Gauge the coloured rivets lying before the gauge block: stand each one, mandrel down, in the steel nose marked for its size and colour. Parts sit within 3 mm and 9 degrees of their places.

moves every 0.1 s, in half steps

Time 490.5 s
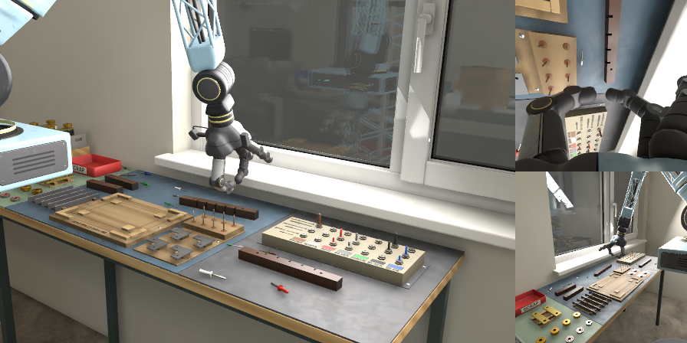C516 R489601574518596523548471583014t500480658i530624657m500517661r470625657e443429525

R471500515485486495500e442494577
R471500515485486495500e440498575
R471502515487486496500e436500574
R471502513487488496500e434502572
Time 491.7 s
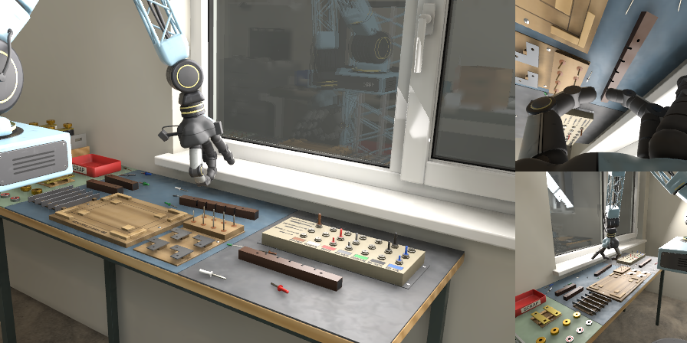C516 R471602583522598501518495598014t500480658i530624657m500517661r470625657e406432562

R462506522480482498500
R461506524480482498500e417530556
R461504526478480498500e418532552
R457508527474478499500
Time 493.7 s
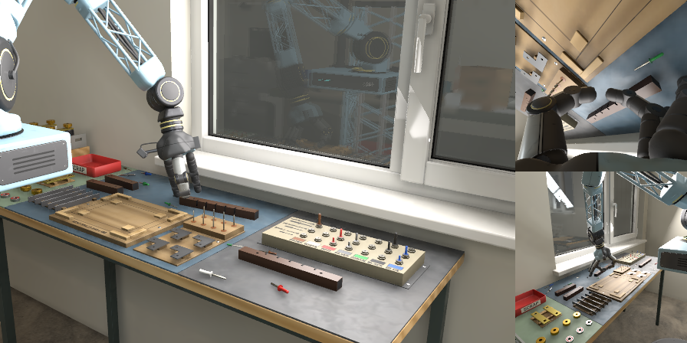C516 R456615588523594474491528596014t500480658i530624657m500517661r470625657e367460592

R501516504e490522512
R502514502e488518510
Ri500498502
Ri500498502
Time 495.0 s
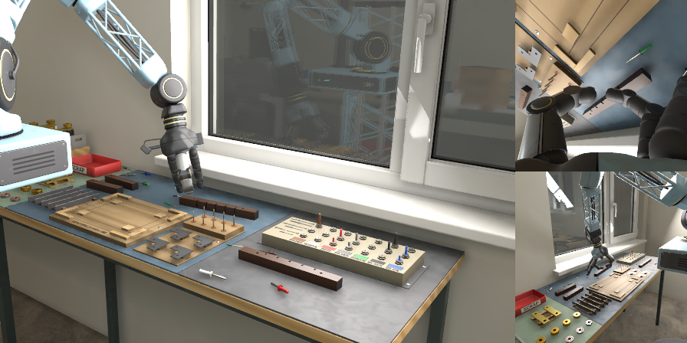C516 R458614593523594475491528596014t500480658i530625657m500517661r470625657e364464594

R501518504
R500514498
R492508499e502496498
R478502496i500501499
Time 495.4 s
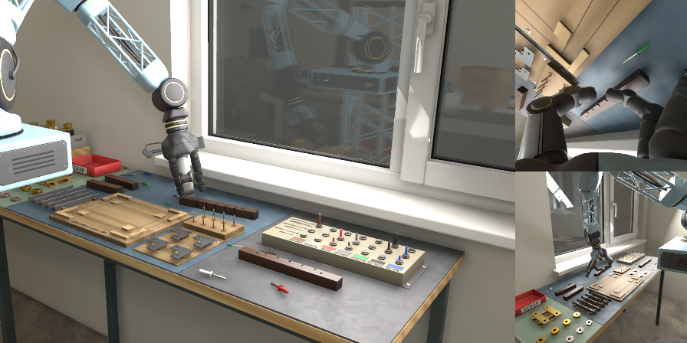C516 R458616594523594475491528596014t500480658i530625656m500517661r470625657e365466595

R467500492i500501499
R465502494
R468500494i500499501
R470500495
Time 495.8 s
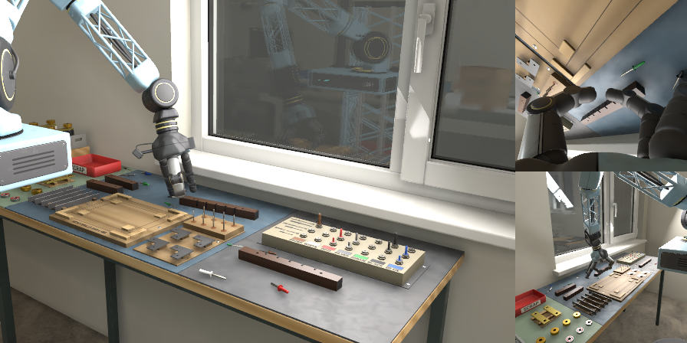C516 R451616593523594475491528596014t500480658i530626655m500517661r470625657e360465594

R468500494
R467500494i500499501
R467500494
R468500494
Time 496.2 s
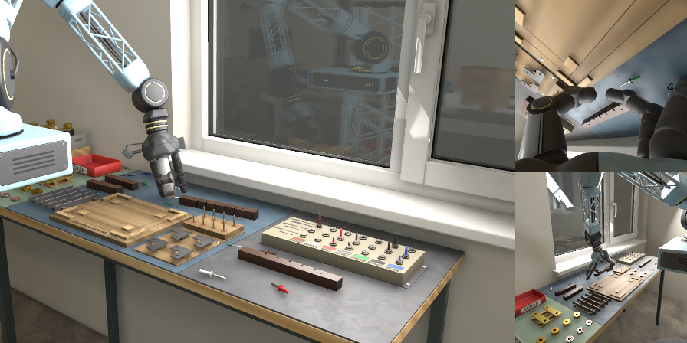C516 R445616592523594475491528596014t500480658i530625657m500517661r470625657e355464593

R476498496e485490491
R488496498
R497488495
R497482491
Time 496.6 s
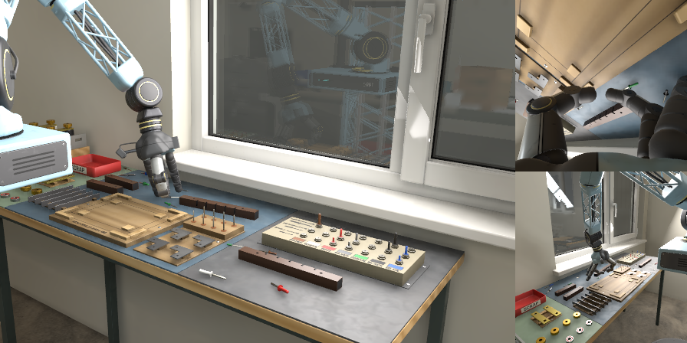C516 R442616591523594475491528596014t500480658i530625657m500517661r470625657e353462591

R496474489
R495470493
R494466499
R490464500
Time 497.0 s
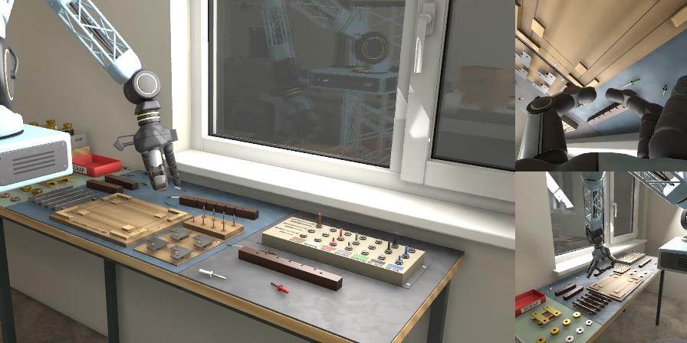C516 R440610590523594475491528596014t500480658i530625657m500517661r470625657e350458588

R492472499e487480483
R496486499
hold
hold
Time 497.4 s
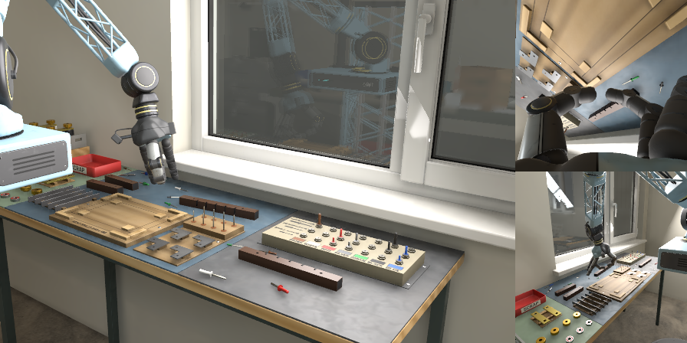C516 R439606590523594475491528596014t500480658i530625657m500517661r470625657e348455586

hold
R500498498509502506500
R500494498518504511500
R502492498527504517500e595426460
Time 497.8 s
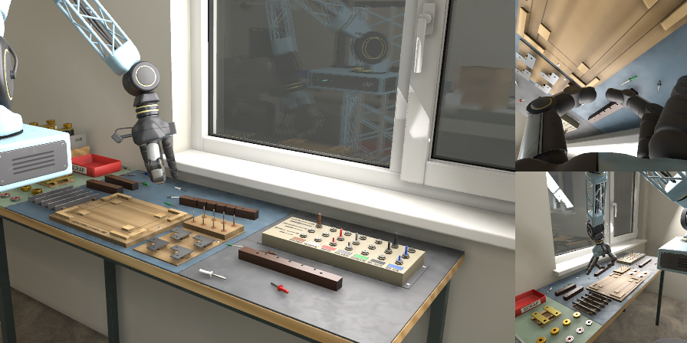C516 R439606590521595478491524597014t500480658i530625657m500517661r470625657e354450583

R501492504533500518500e606424450
R500496512532496512500e596436452
R501498514528492505500e574452458
R499502516522490500500e566462463
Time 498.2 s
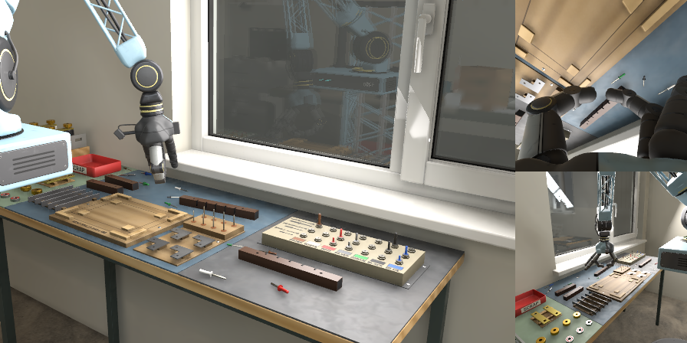C516 R439605592512599500488501599014t500480658i530625657m500517661r470625657e372438575

R497504518521490498500e572466462
R499502516519490497500e581466458
R500502520513486494500e571474464
R499506528508482489500e546490482
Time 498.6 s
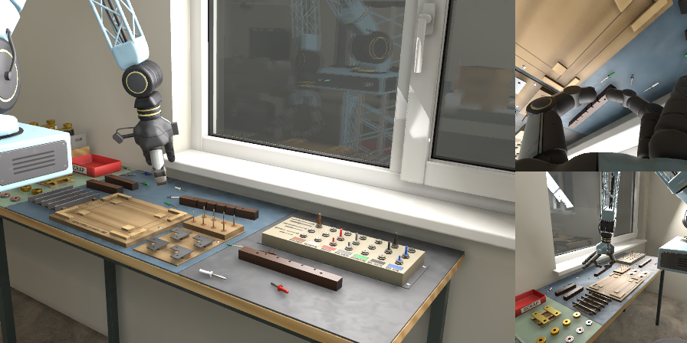C516 R439605596514598513480490597014t500480658i530625657m500517661r470625657e386432568

R496512532502480486500e511504504
R496514532500480486500
R498512532500482488500
R497510528497486493500e467520525
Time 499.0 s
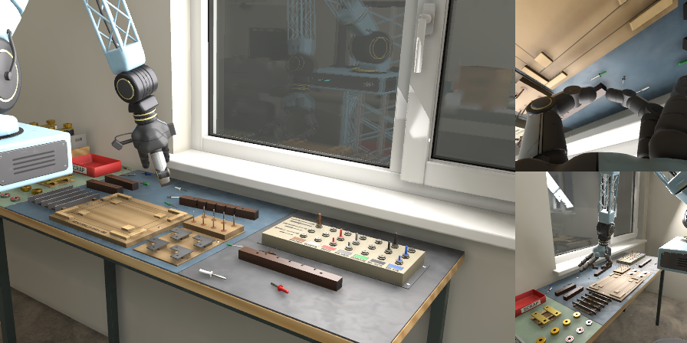C516 R439608602521596516467491594014t500480658i530625657m500517661r470625657e383435571

R500508524496490499500e504508509
R504508521496494501500e517506505
R504506521496494501500e500512512
R498508522493494503500e480518521
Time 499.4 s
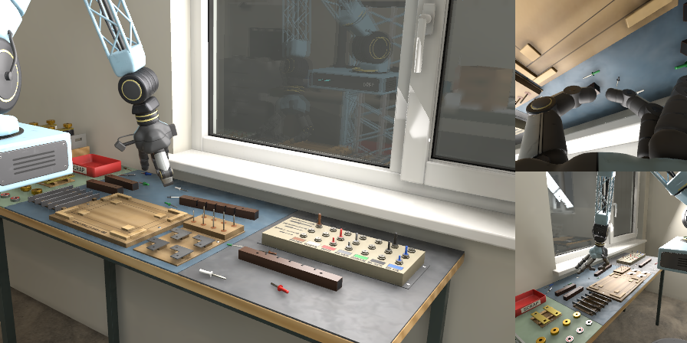C516 R439610606520597515462494592014t500480658i530625657m500517661r470625657e383437574

R499508518493494503500
R503510517493496503500
R501508518493494503500
R498510520493494503500e476524522
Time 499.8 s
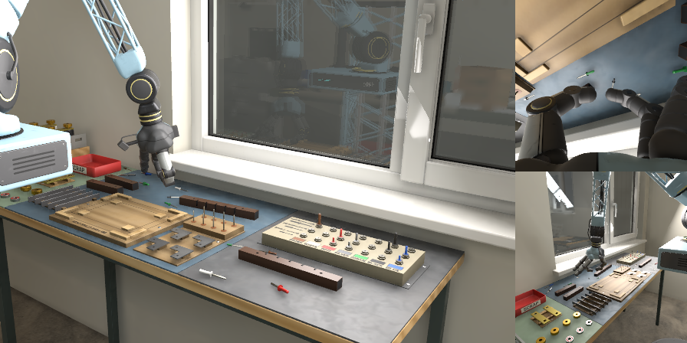C516 R439612610517598510458498591014t500480658i530625657m500517661r470625657e376443579

R501508518493494503500e487520518
R503514519494496509500
R503522527496496524500
R506526525496498534500
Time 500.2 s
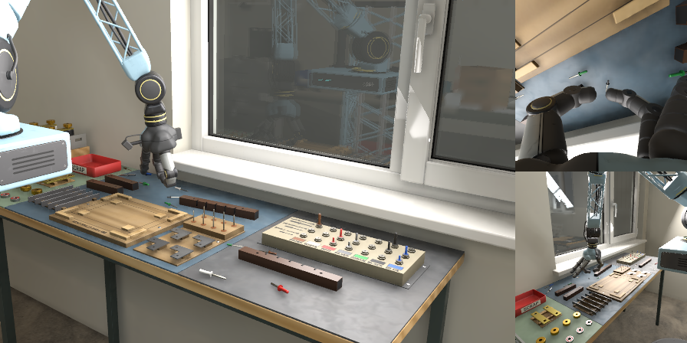C516 R438615615510599507455499589014t500480658i530625657m500517661r470625657e377448584

R509520516498498532500
R503512507500500522500
R500504502502500511500
hold
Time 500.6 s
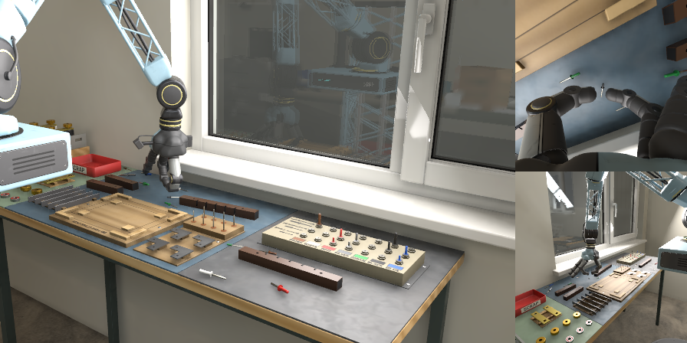C516 R439618617494600506455492589014t500480658i530625657m500517661r470625657e387452586

hold
hold
R499510508500510500500
R500520514500520502500
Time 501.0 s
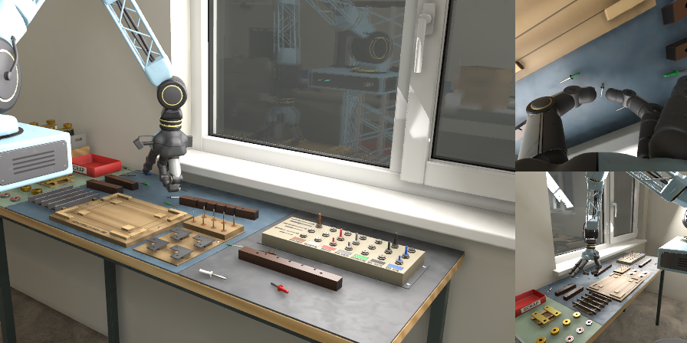C516 R439618617494600506455492589014t500480658i530625657m500517661r470625657e387452586

R498530514500516502500
R501530504
R500526500
R500520500
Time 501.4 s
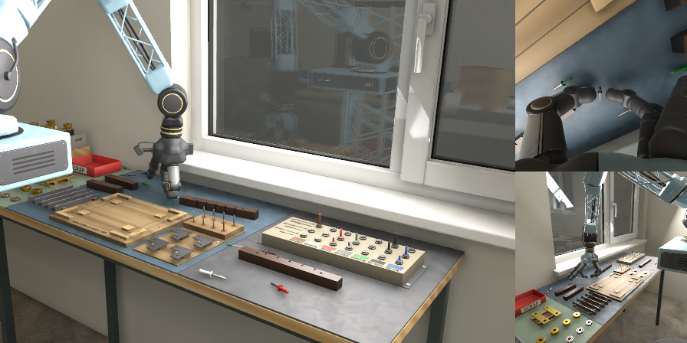C516 R439624619493600506463492593014t500480658i530625657m500517661r470625657e388457589

R500514500
R500510500
R500506500
R500506500t500499501
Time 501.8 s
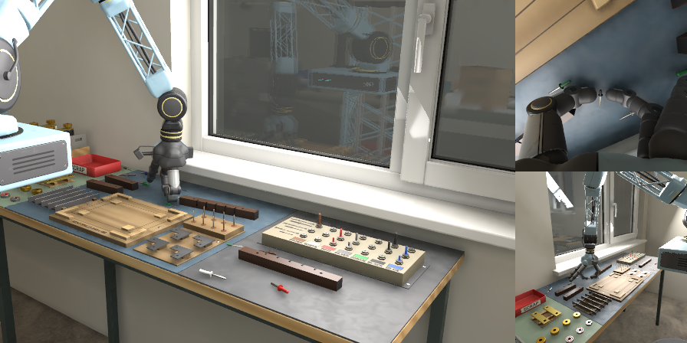C516 R439626619493600506463491593013t500481657i530625657m500517661r470625657e389458590

hold
Rt500499502
Rt500498502
Rt500502502m500496500
R500506502500500500500t500503502m500494500
hold
R500504502t500503501m500494499
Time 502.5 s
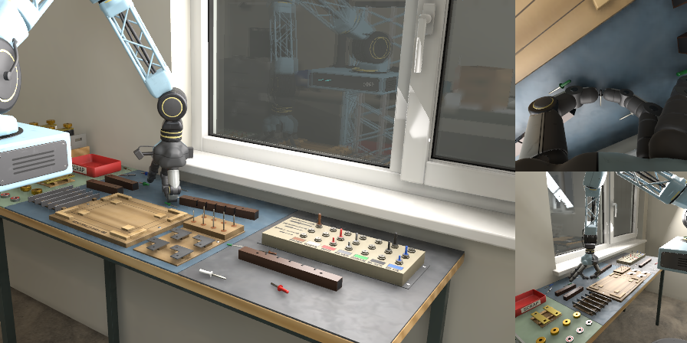C516 R439626619494600506463492593006t500484657i530625657m500513660r470625657e388458590

Rt500503501m500495500
Rt500503501m500495500
Rt500503501m500497500
Rt500499500m500499499
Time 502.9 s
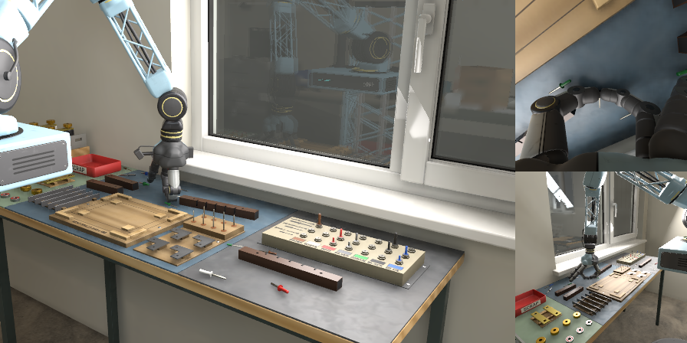C516 R439626619493600506463492593000t500486657i530625657m500508660r470625657e388458590

Rt500501500i500498501m500496498r500498502
Rt500503499i500495505m500493496r500493506
Rt500504499i500493506m500492496r500493506
Ri500492506r500492506
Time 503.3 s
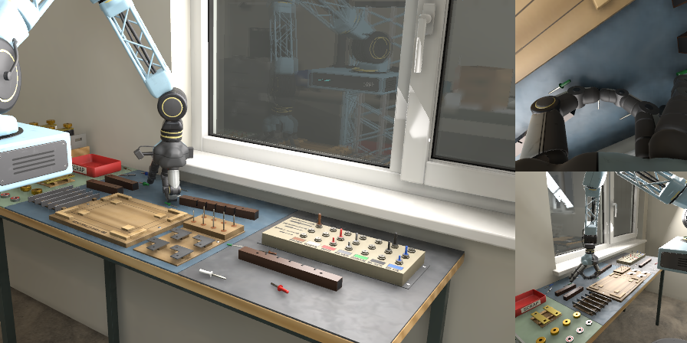C516 R439626619493600506463492593000t500486657i530620661m500506659r470619662e388458590

R500500502i500492506m500494497r500492506
R500494502i500492506r500492506
R500484500t500504498i500492505r500492505
R500474498i500492505r500492505
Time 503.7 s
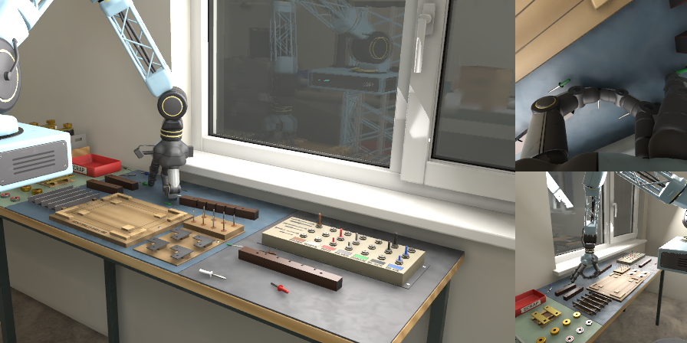C516 R439625619493600506463492593000t500487657i530610668m500506659r470610669e388458590

R500476500t500504498i500492505r500492505
R500486502i500492505r500492505
hold
hold
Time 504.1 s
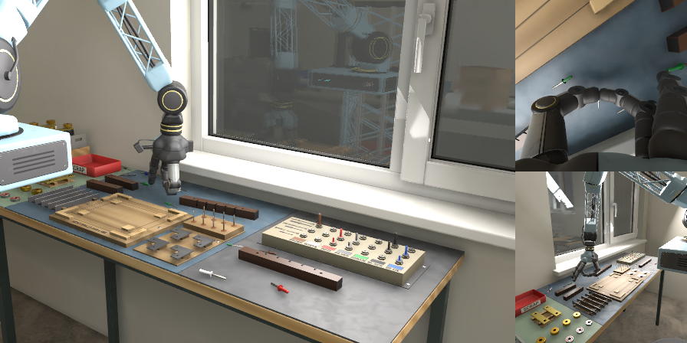C516 R439622619493600506463492593000t500487657i530601674m500506660r470601674e386455589

hold
R501484482502504500500
R507466463502510502500e518460469
R525452439503520505500e534450457
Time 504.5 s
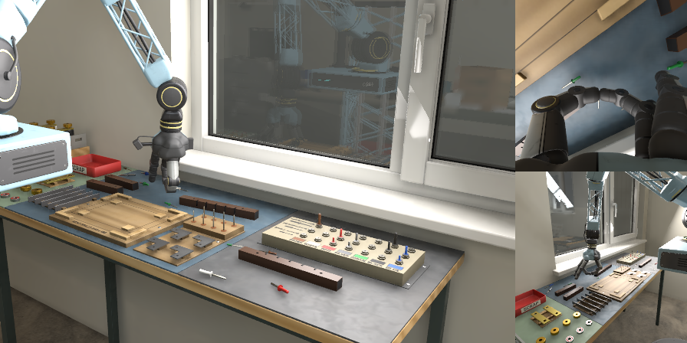C516 R440617615493599508468490594000t500487657i530599675m500506660r470599675e388452586

R546454427504528509500
R559462421508542512500
R565466420512556514500
R567472423513564517500
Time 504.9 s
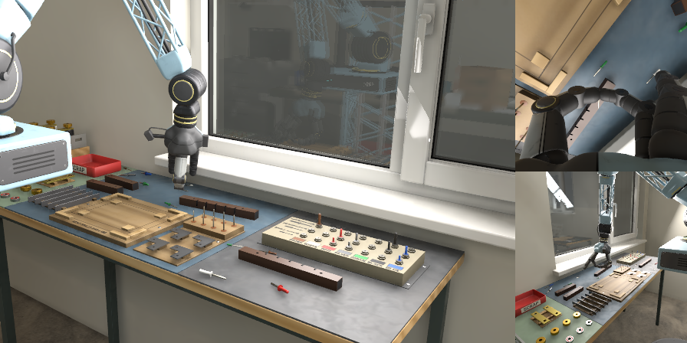C516 R452609599489598517500483598000t500487657i530599675m500506660r470599675e400443576

R566476426513566517500
R568478429515566517500
R569480431516564515500
R572482429516564513500
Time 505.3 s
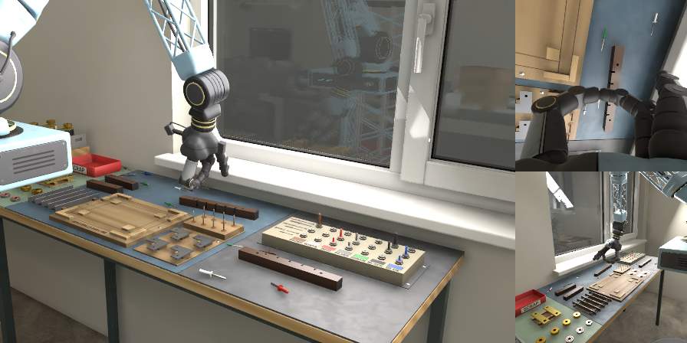C516 R466605585490594533546475585000t500487657i530599675m500506660r470599675e415439566

R571484431516564513500
R572484429516566511500
R573486430518566511500
R575486430519564509500
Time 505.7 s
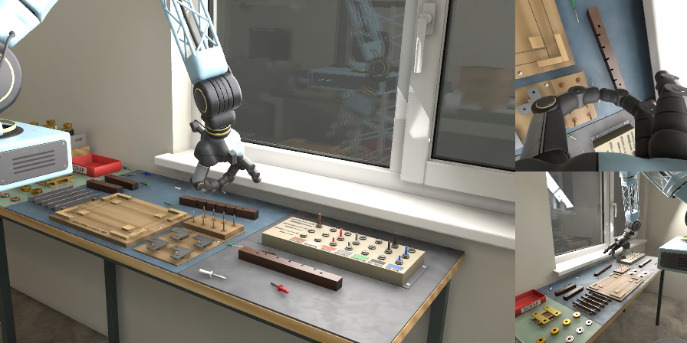C516 R481602571500588547581472552000t500487657i530599675m500506660r470599675e428438557

R577488431519564507500
R580488429519564507500
R580490427519566505500e549510462
R586490426520566504500e547512466
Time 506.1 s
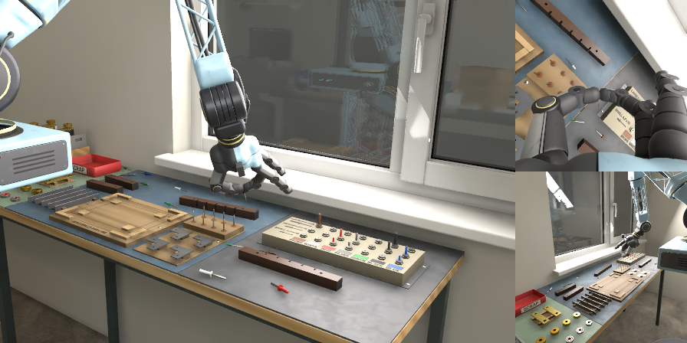C516 R498599557519582554596473507000t500487657i530599675m500506660r470599675e439439548

R588490426522564502500e546516468
R591492425522564502500e549518466
R595494424522564500500e546520468
R599494424523564498500e548524472
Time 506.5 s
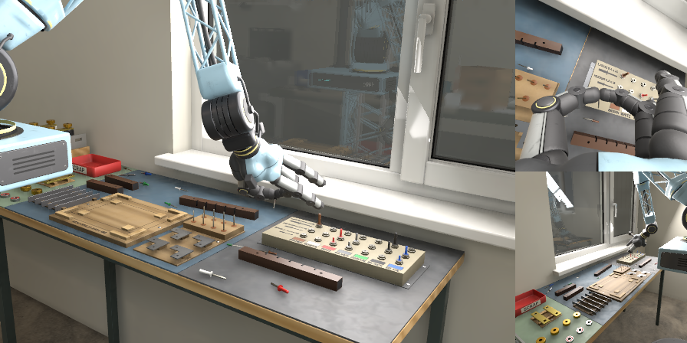C516 R517597541542574552589477461000t500487657i530599675m500506660r470599675e449442541

R603496423525564494500t500505497m500494498r500500499e547528476
R605498421526564492500e548534480
R609502422524562490500r500499500e546538482
R611502424524560488500r500496502e547542486
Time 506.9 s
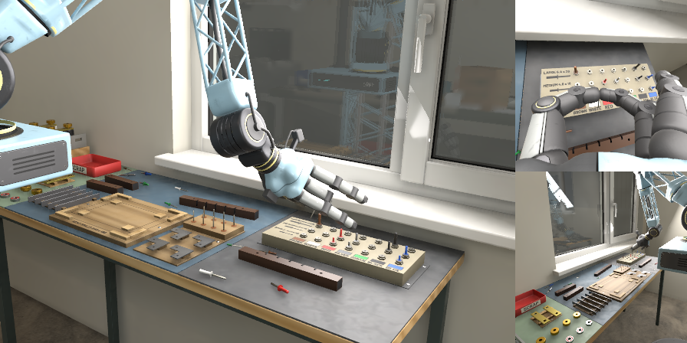C516 R540597525566563541563484424000t500487658i530599675m500505660r470598675e459448535

R614506429525560486500e548550490
R616512431525558486500e549558497
R617518438525554484500e551566501
R608526450521544483500e548572503
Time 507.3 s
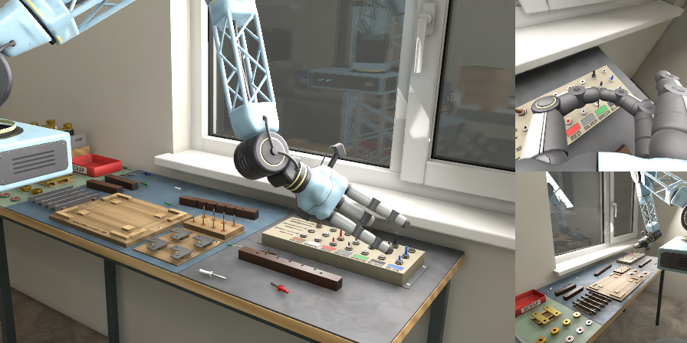C516 R564599511583551522528497404000t500487658i530599675m500505660r470595676e469459533

R595532466515532486500e544572506
R570536486506518491500e533564508
R544532504501506494500e525552509
R521522510
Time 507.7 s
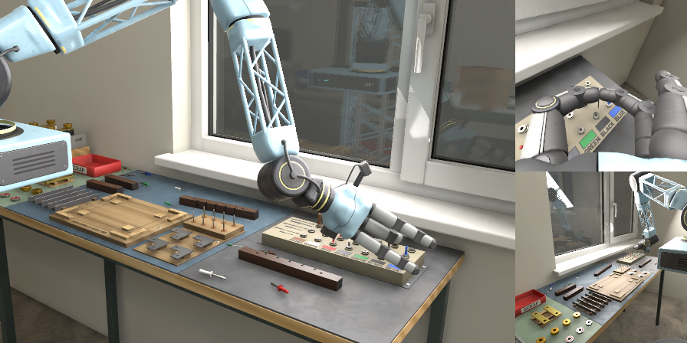C516 R576606507588545516517500402000t500487658i530599675m500505660r470595677e476471533

hold
hold
hold
hold
hold
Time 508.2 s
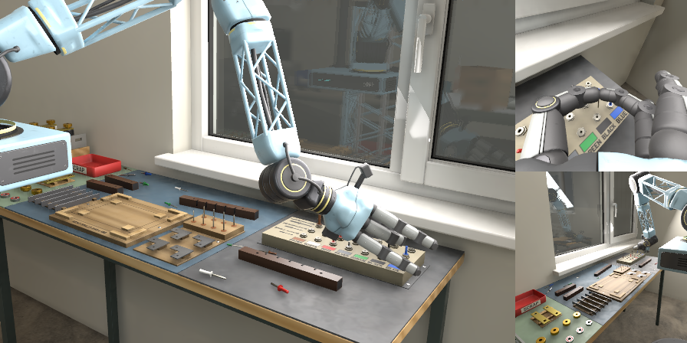C516 R577606508588545515517500402000t500487658i530599675m500505660r470595677e477472534

R486506500
R474512499
R478516498
R494512501
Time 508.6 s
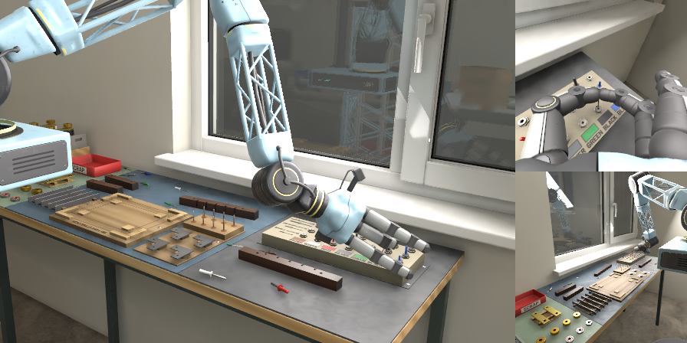C516 R573608508588545515518500402000t500487658i530599675m500505660r470595677e477473534

R502512500
R504508501
R502506500
R502506500
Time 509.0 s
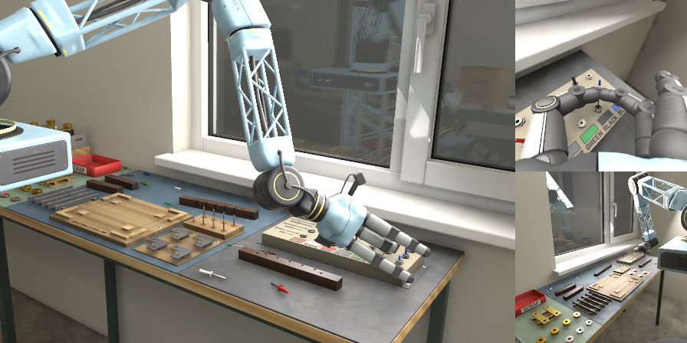C516 R574610508588545515518500402000t500487658i530599675m500505660r470595677e478475534

R500506500
R496504499
R490502498
R486500500t500505496m500496498
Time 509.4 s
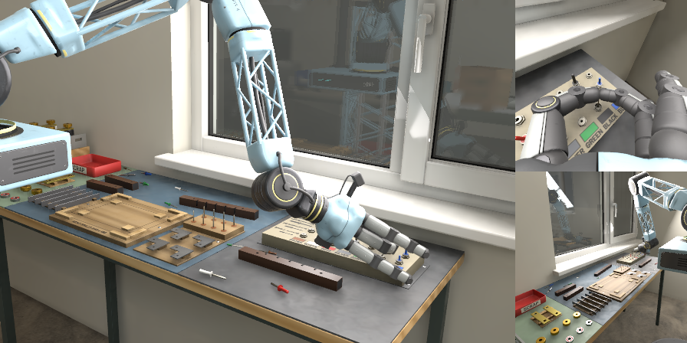C516 R573610507588545516518500402000t500487658i530599675m500505660r470595677e478475534

R484500499
R484502497500500500500
R485502495
R485502495
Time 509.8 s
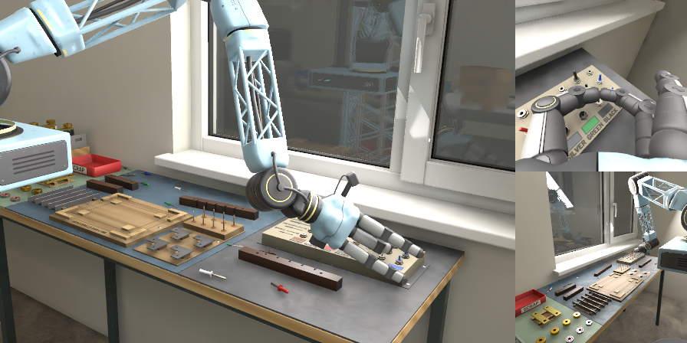C516 R570610507588545515517500402000t500487657i530599675m500507661r470595677e478475534

hold
Rt500506497m500493497
hold
hold
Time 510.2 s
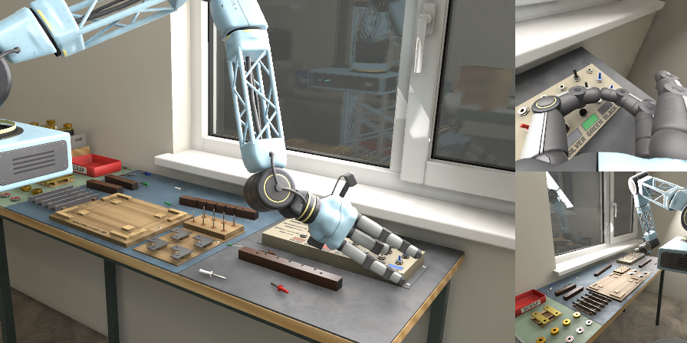C516 R569611507588545516518500402000t500488657i530599675m500507662r470595677e478474534

R498508500m500491495
R498514500m500490494e505516507
R500518500
R502516500
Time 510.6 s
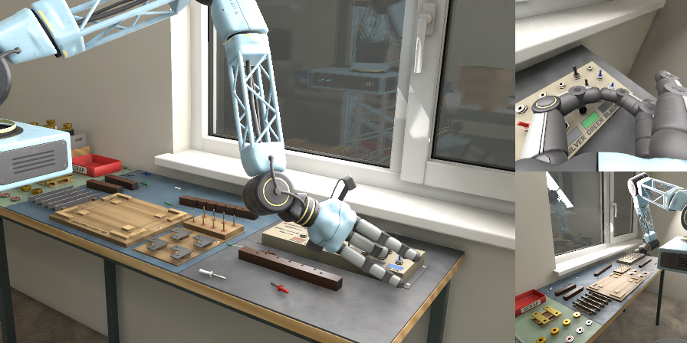C516 R569612507588545516518500402000t500488657i530599675m500507661r470595677e478476535

R502512500
hold
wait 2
R502502498t500503498m500495497
Rt500501500m500499500
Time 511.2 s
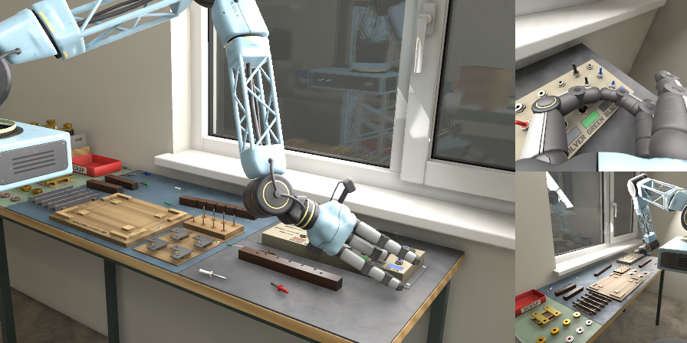C516 R569614507588545516518500402000t500487657i530599675m500507661r470595677e479478535

Rt500499500m500501500
Rt500498500i500505497m500503500r500505497
Rt500497500m500503500
Rm500503500
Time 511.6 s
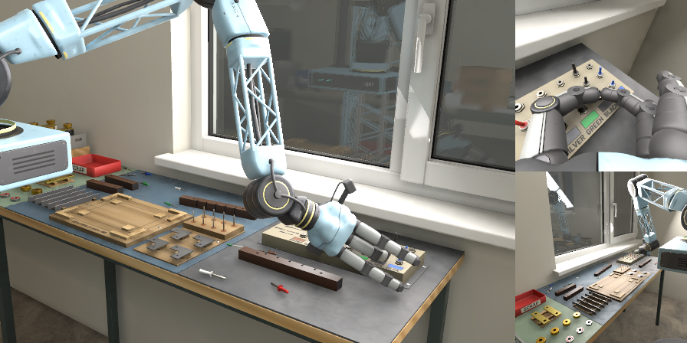C516 R569614507588545516518500402000t500486657i530602674m500509661r470597675e479478535

R500492500t500494501i500506496m500507500r500508496
R496482499t500491502i500513492m500508499r500516491
R494466501t500494501i500515489r500519488
R492462501t500498500i500512491r500515489
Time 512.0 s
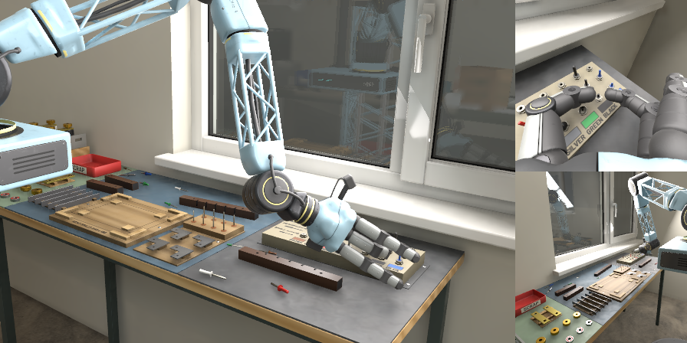C516 R569612507588545515517500402013t500479658i530614666m500516661r470611668e478475535

R494472499t500501500i500505496r500509492
Rt500502500i500505496r500506495
Ri500505496
Ri500504496
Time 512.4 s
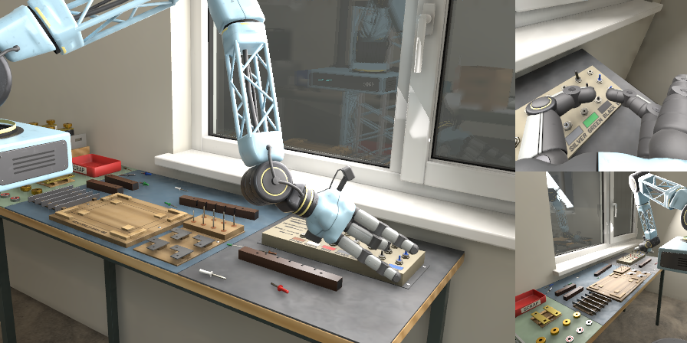C516 R568607507588545515518500402015t500480658i530621660m500518660r470624657e476471534

hold
R492496509499504504500i500504496
R478488522498508512500i500503497e467466527
R455482545499512518500r500500499e444444541
